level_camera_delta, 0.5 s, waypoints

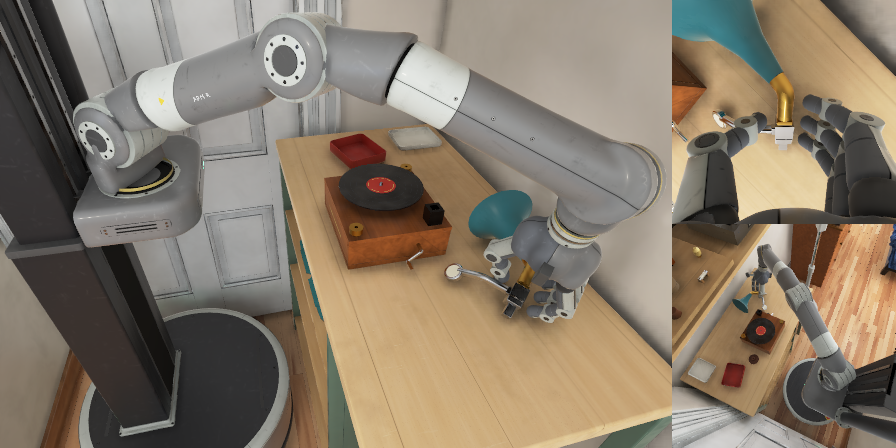R 319 504 477, 5 94 33, 82 16 -56, 45, tips 0 -36 176, 30 33 178, 0 33 178, -30 33 178. Base. Camera 550, 0 62 78, 100 -1 0

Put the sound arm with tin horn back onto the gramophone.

R500500499500500500486t500506500i500491500m500493500r500492500 B500500500
